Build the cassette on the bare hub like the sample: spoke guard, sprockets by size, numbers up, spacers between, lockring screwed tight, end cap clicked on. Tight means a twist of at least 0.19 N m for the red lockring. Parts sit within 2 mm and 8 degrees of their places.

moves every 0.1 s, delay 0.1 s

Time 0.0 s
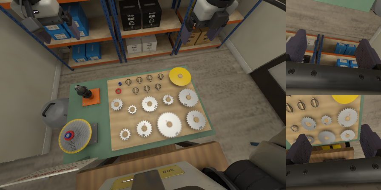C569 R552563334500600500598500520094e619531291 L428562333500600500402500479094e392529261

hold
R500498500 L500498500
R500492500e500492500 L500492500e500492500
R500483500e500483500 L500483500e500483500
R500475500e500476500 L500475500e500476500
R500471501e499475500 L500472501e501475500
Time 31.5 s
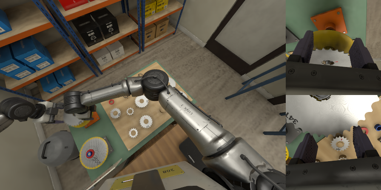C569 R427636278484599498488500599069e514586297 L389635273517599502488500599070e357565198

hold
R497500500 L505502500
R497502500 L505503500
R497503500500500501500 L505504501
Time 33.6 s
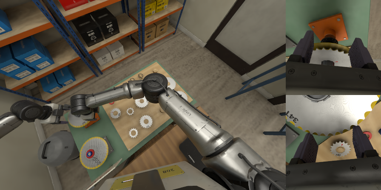C569 R428644278483599498488500599068e515590296 L388643273517599502488500599069e358566201

L496499499
hold
hold
hold
R500490500 L501490500
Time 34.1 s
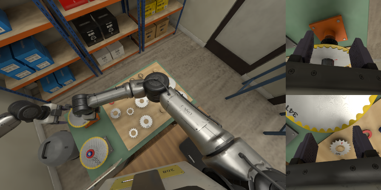C569 R429643278483599498488500599068e517590297 L387643273518598502488500599069e358566200

R501480500 L501479500
R500471501e502482506 L500468500
R502468501e503480507 L502465502
R512470503 L515471508500504501500e501491508
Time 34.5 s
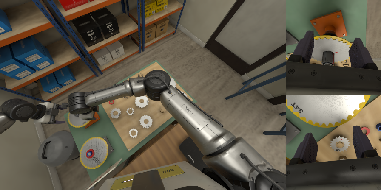C569 R429637278483598498488500599068e517586298 L387636273517598502488500599069e357565197

R524476506 L530481517500510502500e502487528
R539486511 L544491524500514502500
R548493513 L549496527500515502497
R553497512 L551499527500516502500
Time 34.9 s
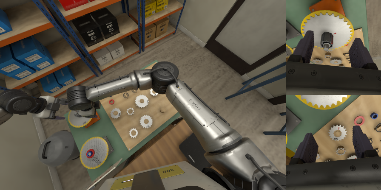C569 R438627281483599498488500599068e525581304 L397627279515599501499500600069e358561206

R553498512 L551499527500516502500e516490559
R553498512 L551500527500516503500e520489559
R553497513 L551501528501515503500e525490559
R553497513 L551504528501515502500e529495557
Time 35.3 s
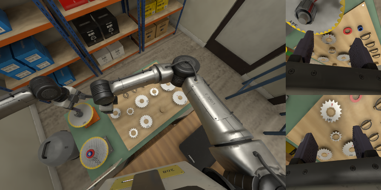C569 R459625286483598498488500599068e545581311 L418626290511599497522500598069e364557230

R553497513 L550508527501516502495e532498554
R553498512 L549515526501516502500
R553497512e556495498 L548520526502515502500
R553497512e557493495 L546525526502514502500
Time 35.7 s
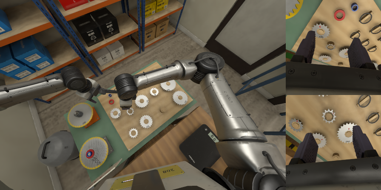C569 R484623292483598498488500599068e574579313 L441630303507600496545500589064e381557259

R552498513e555494491 L544528525502513502500
R551499512e555495488 L543530523501513501500
R548498511 L543529523501514501500
R538500509 L543530524502514502500
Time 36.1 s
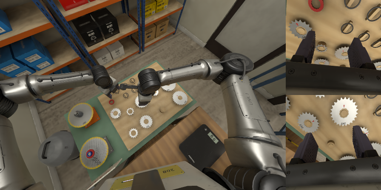C569 R502623297483598498488500599068e591578311 L457641312504600497560500580064e393562271

R527500507 L543530524502513502500
R514500503 L541530524502513501500
R505500501 L539528523502512501500e546521518
L532522518502510501500e539515513
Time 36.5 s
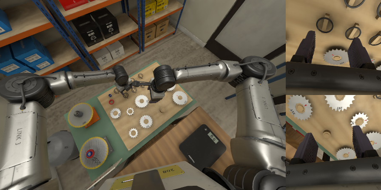C569 R514623300483598498488500599068e604577306 L474653322501600498574501567064e412572282

L523516513502507501500
L511509507501504500500
L503503503
L499499501501500500500
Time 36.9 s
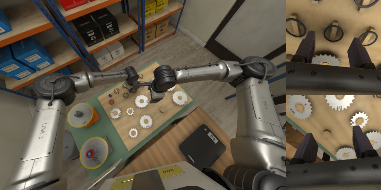C569 R515623300483599498488500599068e604577306 L485661328500600499581500558064e425578286

hold
hold
L500507500
L499514500
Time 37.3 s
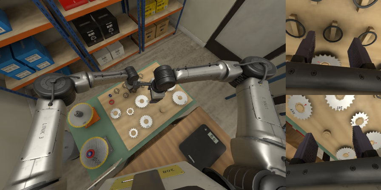C569 R515623300483599498488500599068e604577306 L485661328500600500581500558064e425578286

L500518499
L500516499
L500510500
hold
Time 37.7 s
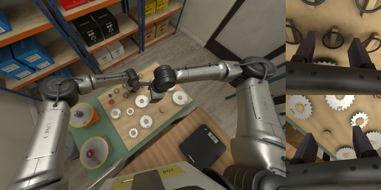C569 R515623300483599498488500599068e604577306 L485667328500600500581500558064e426582286

hold
L500499500500500500469
hold
L500500500
hold
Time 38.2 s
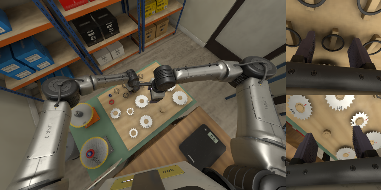C569 R515623300483599498488500599068e604577306 L485668328500600500581500558064e426583286

hold
hold
hold
hold
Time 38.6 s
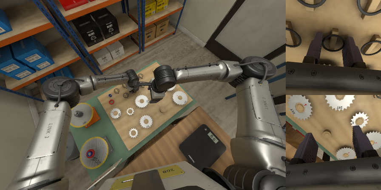C569 R515623300483599498488500599068e604577306 L485668328500600500581500558041e426583286

L500499500
L500493500
L500486500500500500490
L499481500
L499483500
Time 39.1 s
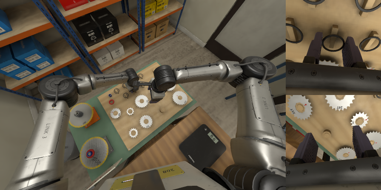C569 R515623300483599498488500599068e604577306 L485664328500600500581500558041e425581286

L500489500e498490501
L501496500
hold
hold
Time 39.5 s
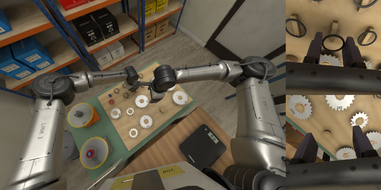C569 R515623300483599498488500599068e604577306 L485660328500600500581500559041e424577286

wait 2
L493493496
L486485490
L475475484
L469469480
